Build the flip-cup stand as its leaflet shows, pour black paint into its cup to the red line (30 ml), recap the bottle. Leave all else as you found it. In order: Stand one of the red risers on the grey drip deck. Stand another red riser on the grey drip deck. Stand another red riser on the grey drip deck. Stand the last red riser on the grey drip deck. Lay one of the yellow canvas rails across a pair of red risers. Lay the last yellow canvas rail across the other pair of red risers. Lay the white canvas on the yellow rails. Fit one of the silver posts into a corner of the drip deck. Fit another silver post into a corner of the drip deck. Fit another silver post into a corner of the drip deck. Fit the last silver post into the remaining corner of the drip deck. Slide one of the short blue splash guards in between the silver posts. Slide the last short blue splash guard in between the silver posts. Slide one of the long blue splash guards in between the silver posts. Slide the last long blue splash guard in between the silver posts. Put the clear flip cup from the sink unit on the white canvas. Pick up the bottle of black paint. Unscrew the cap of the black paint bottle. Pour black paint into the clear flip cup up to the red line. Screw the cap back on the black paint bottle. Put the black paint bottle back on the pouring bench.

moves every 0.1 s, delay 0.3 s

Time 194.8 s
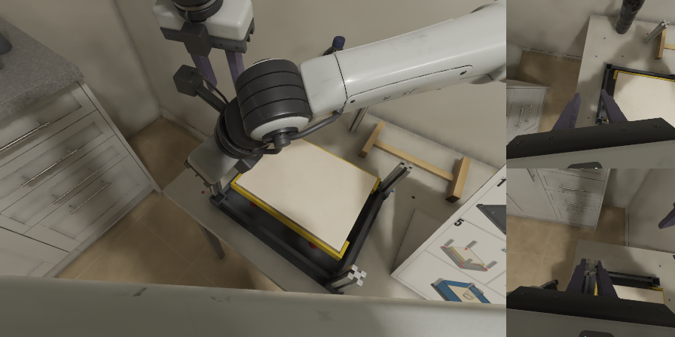C556 R474592314458585531560500580024e576519299 L485572348509596528595500468050e410505298 E503556

R502522497513500502500
R501521494511500502500
R500515494506500501500
R500510497503500500500
R500506499
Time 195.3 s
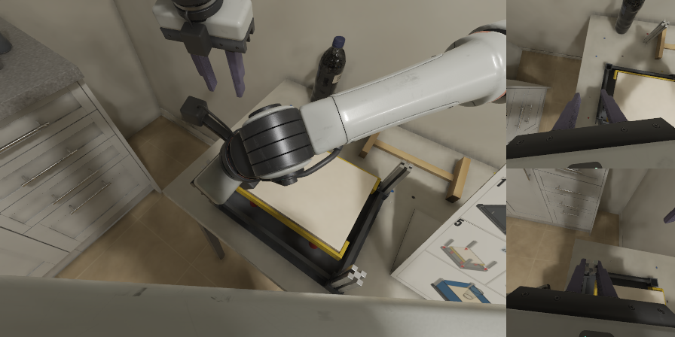C556 R475598314457580541560492580024e575522299 L485572348509596528595500468050e410505298 E503556

R501503499
R501501498
R501501496
R501501494
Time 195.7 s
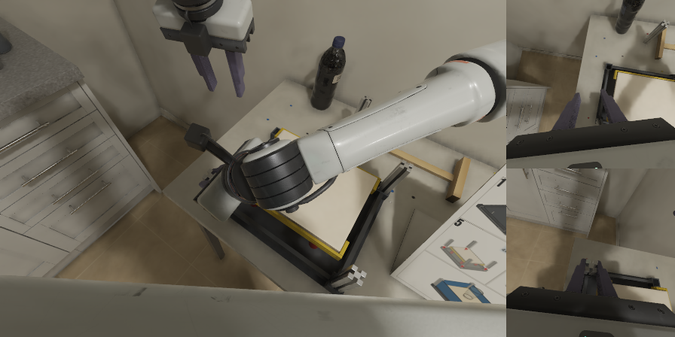C556 R475602312457578544560488579024e574527300 L485572348509596528595500469050e410505298 E503556

R500501497498500500500
R500501500495500499500
R500503502492500499500
R500504504491500499500
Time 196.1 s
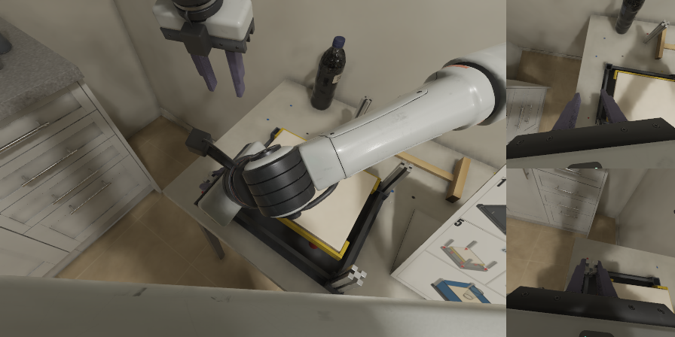C556 R475602311456578545560488579024e574528300 L485572348509596528595500468050e410505298 E503556

R500504506490500498500
R499503506491500498500
R500502503495500499500
R500500501
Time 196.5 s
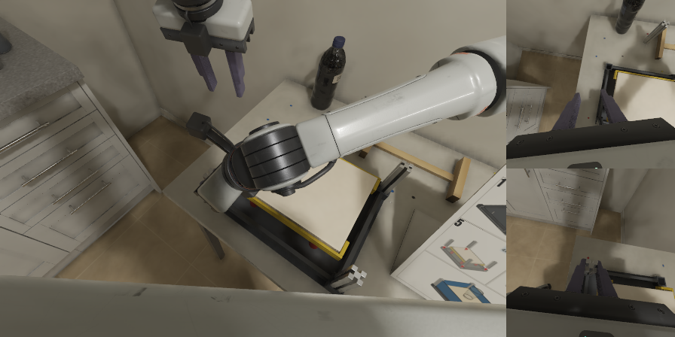C556 R475603313457583537560495580024e575526300 L485572348509596528595500469050e410505298 E503556

hold
hold
hold
R500502500
R500504500
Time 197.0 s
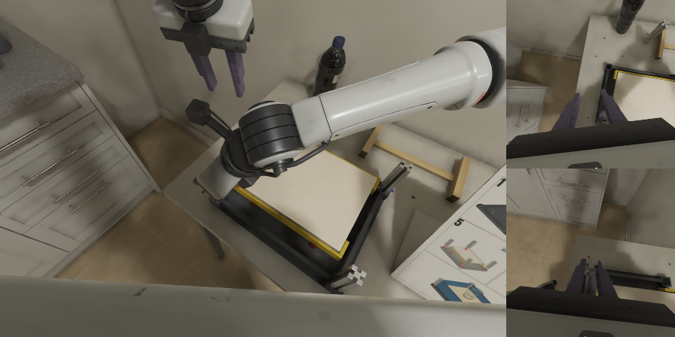C556 R474604315458585531560500580024e575525300 L485572348509596528595500468050e410505298 E503556

R500505500
R500505500
R500506500
R500506500
R500505500
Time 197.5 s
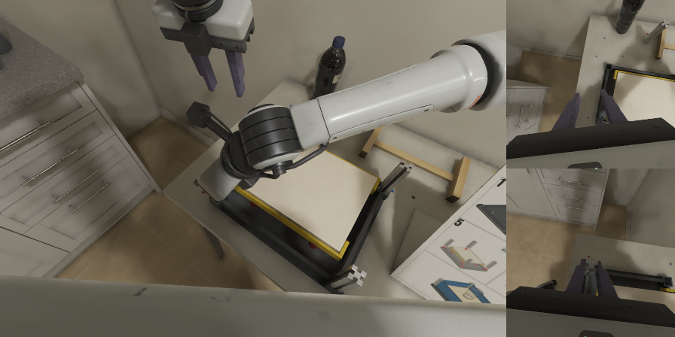C556 R474605315458585531560500580024e574526300 L485572348509596528595500468050e410505298 E503556

R500503500
hold
hold
R501502500500500500527
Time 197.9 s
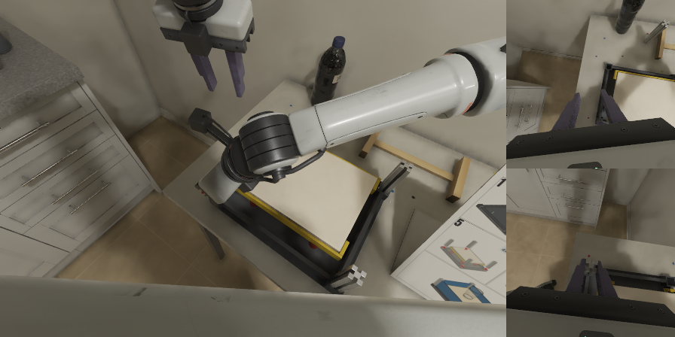C556 R474608315458585531560500580024e574528300 L485572348509596528595500468050e410505298 E503556

hold
hold
hold
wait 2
R500494500 L494500499500498500500
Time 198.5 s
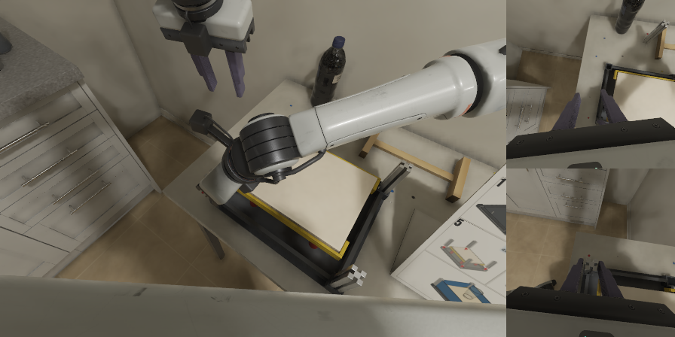C556 R475608315458585531560500580047e574528300 L485572348509596528595500468050e410505298 E503556

R500483500 L484500498500496500500
R501471501500503500500 L469500497500493500500
R503462503500509500500 L455500496500489500500e467499482
R516465512500517500500e506475495 L449500494500487500500e465499479
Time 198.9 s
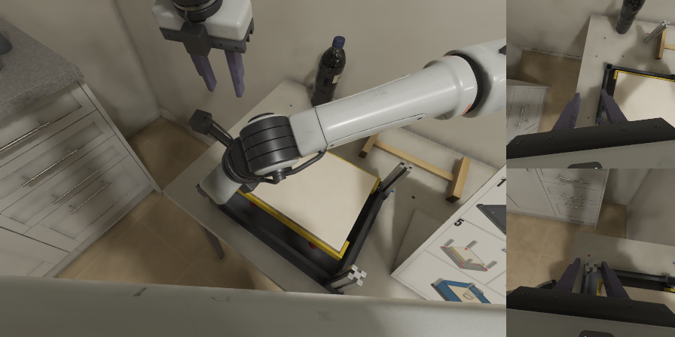C556 R475608315458585531560500580051e574528300 L484572348509596528595500470050e409505298 E503556

R537477525500525500500 L451500494500488500500e467502479
R553490534500528500500 L461501496500490500500
R558498538500527500500 L475500498500493500500
R559501538500527500500 L487500498
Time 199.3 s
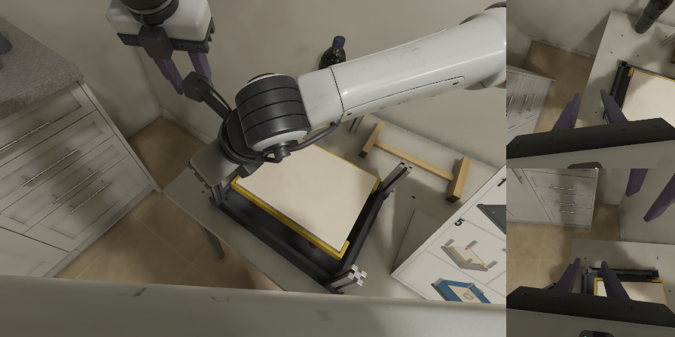C556 R478593317463585537571500571051e576518299 L466572347505595530599500484050e397505291 E503556

R560502537500528499500 L495500499499499501500
R560503537500529499500
R560503537500530500500
R561503536500530500500
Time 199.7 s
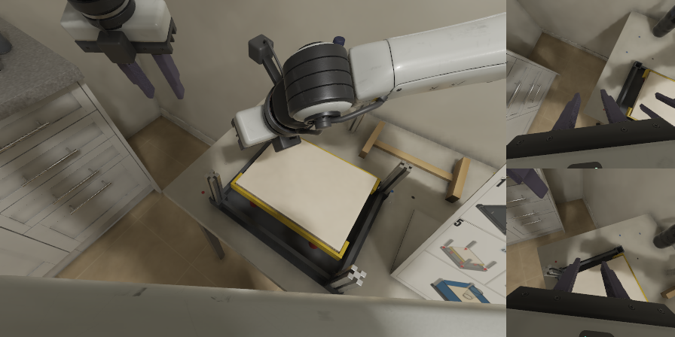C556 R502591333481585549593501536051e588517294 L454572345503595530600499494050e388507285 E503556

R560502535500530499500e507500496
R560502535500530499500
R559501535500529499500
R560502534500529499500
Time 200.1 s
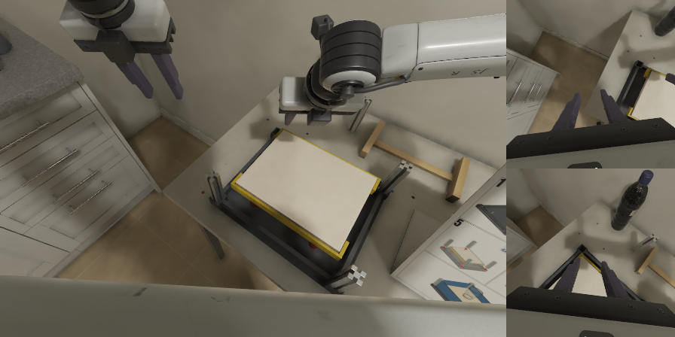C556 R529592349504585552600501492051e596519291 L454572345502596530600500495050e388506286 E503556

R559502533501530500500
R554502530501528500500
R547502526500524499500
R536501521500518499500
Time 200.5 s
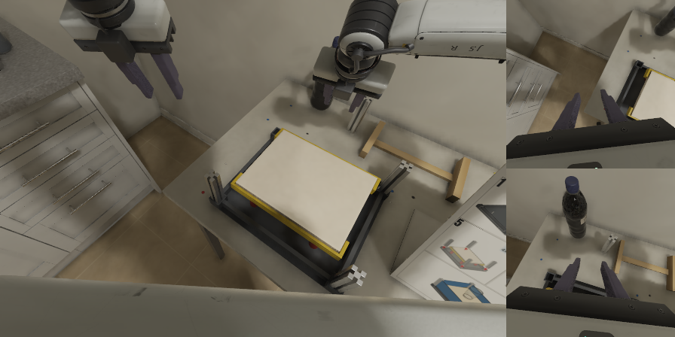C556 R556593364526586544586500449051e597520291 L454572345502596530600500495050e389506286 E503556

R522500514501511499500
R511500507501506500500
R504500503
hold
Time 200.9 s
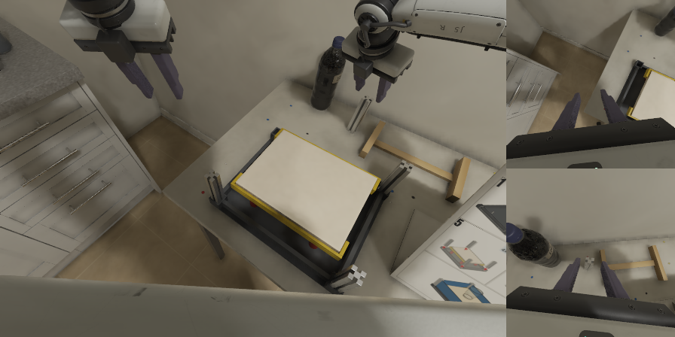C556 R577594375541586531561499421051e592523294 L454572345502596530600500495050e389506286 E503556

hold
hold
hold
R498510501501498499500
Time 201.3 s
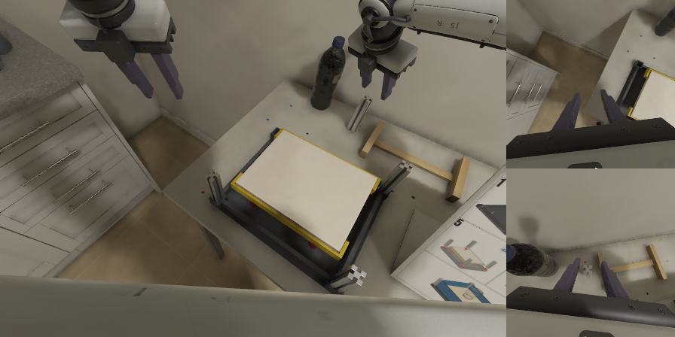C556 R580594377542586529557500418051e590524295 L454572345502596530600500495050e389506286 E503556

R496520503501497499500
R497528502
R499529501
R500525500
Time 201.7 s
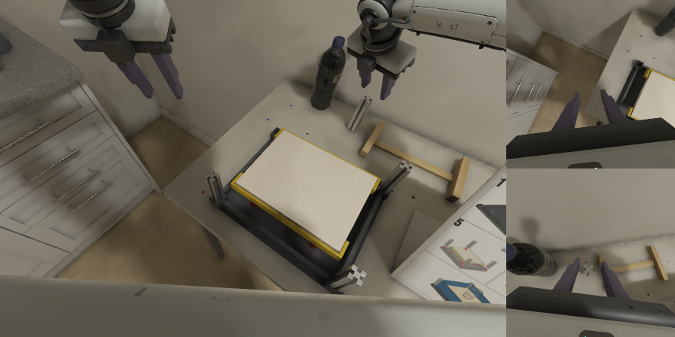C556 R579595378543585531558500418051e590525295 L454572345502596530600500495050e389506286 E503556

R500517500
R500508500
R500503500
hold
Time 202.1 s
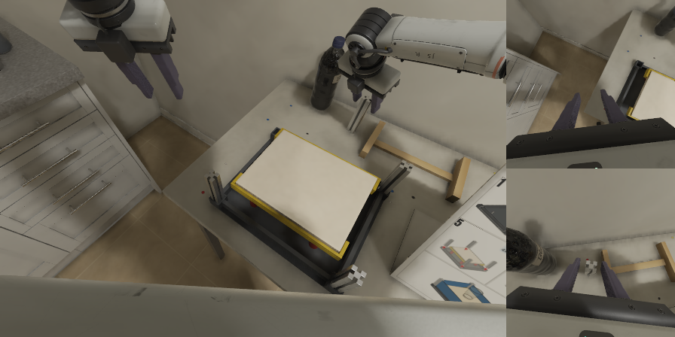C556 R579607378543585531559500419051e588531296 L454572345502596529600500495050e389506286 E503556

R500500500500500500460
R500500500500500500460
R500500500500500500460
R500500500500500500460
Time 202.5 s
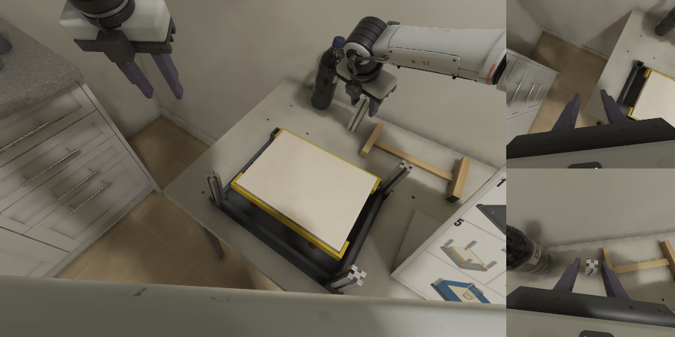C556 R579609378542585531559500419051e588532296 L454572345502596529600500495050e389506286 E503556

hold
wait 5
R500490500
R497479500500499500500
R485472498500496500500
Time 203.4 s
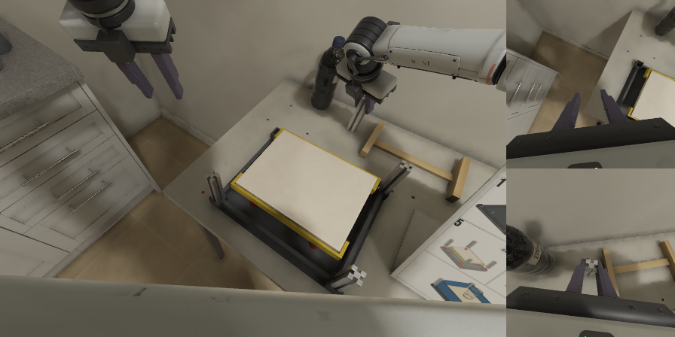C556 R579609378543585531559500419024e588532296 L454572345502596529600500495050e389506286 E503556

R470471496500493500500
R455475494499493500500
R445482492499494500500
R440486491500494500500
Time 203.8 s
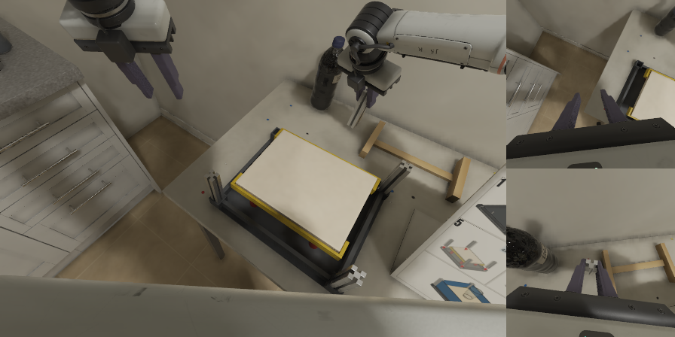C556 R576602378542585533561500421024e589528295 L454572345502596529600500495050e388506286 E503556

R440488490500494500500
R440489490500494500500
R441490491500494500500
R446494492500494500500
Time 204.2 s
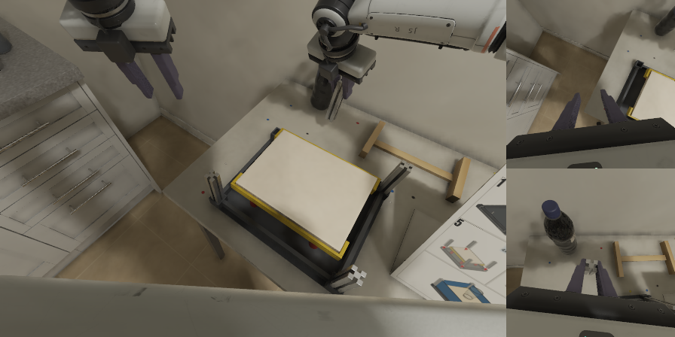C556 R553593375538585536569500428024e580523298 L454572345502596529600500495050e389506286 E503556

R454499494500493501500
R468505496500494501500
R482508497500495501500
R492506499
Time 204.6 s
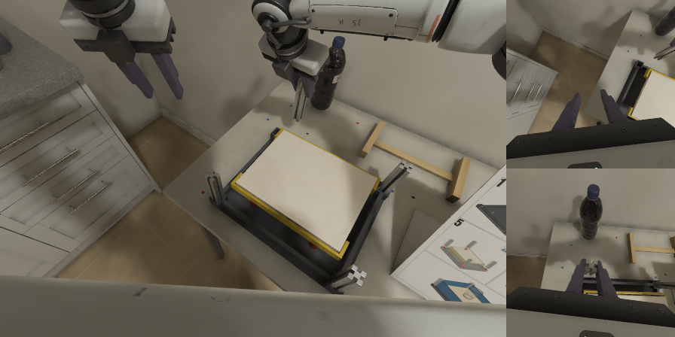C556 R528589371535585539575499434024e565521301 L454572345502596529600500495050e389506286 E503556

R498502500500499500500
hold
hold
hold
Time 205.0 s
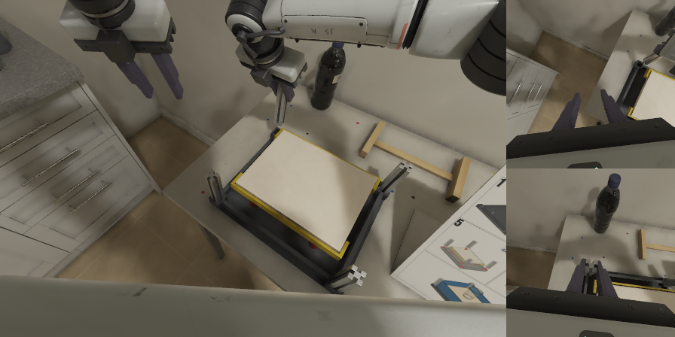C556 R518592369531585542580500440024e560523301 L454572345502596529600500495050e389506286 E503556

R501511497507500501500
R501522494513499501500
R501523493511499501500
R500516495506500501500
R500510498503500501500
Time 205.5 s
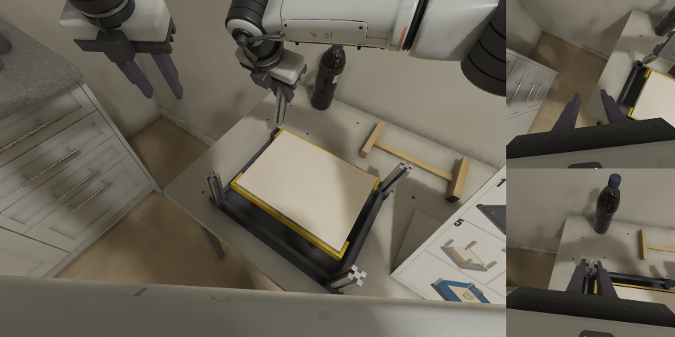C556 R518593369531584545580503440024e561523301 L454572345502596529600500495050e389506286 E503556

R500507499
R500503499
R501501498
R501501495
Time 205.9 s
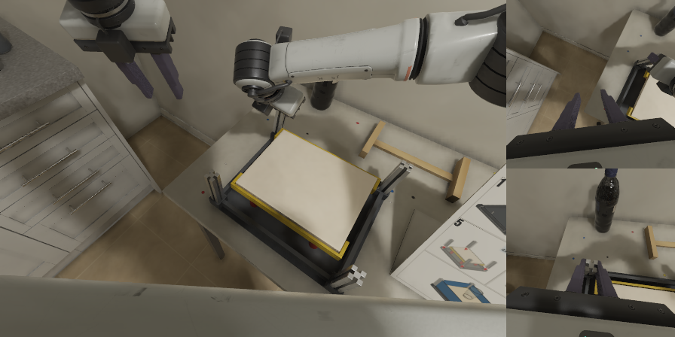C556 R518601367529578555580511442024e565527302 L454572345502596529600500495050e389506286 E503556

R501501494
R500501497498500499500
R500502499495500499500
R500503502492500499500
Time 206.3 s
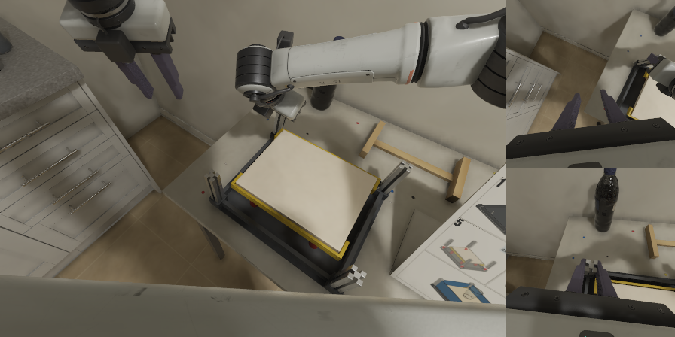C556 R519602366529578556580512442024e566527302 L454572345502596529600500495050e389506286 E503556

R499504505490500498500
R499505506489500498500
R499504506491500499500
R499502503495500499500
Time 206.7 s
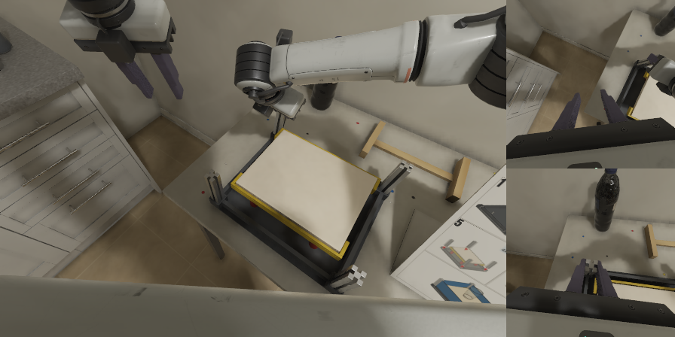C556 R519602367530580553580509441024e564527302 L454572345502596529600500495050e389506286 E503556

hold
hold
hold
R500500500
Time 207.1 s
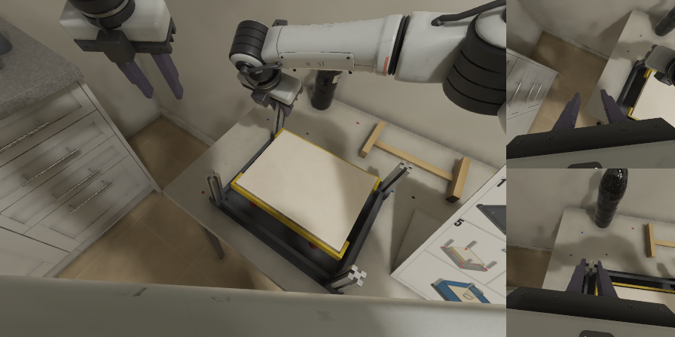C556 R518604369531585542580500440024e559529302 L454572345502596529600500495050e389506286 E503556

R500502500
R500504500
R499506500499499501500
R499506500
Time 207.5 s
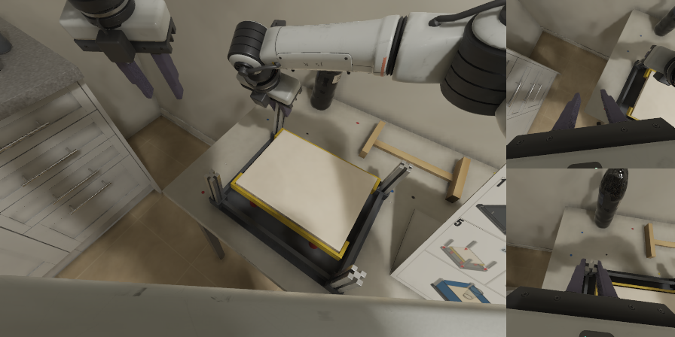C556 R518604369532585543580500440024e559529302 L454572345502596529600500495050e389506286 E503556

R499505500
R499505499
R499506499
R499506500
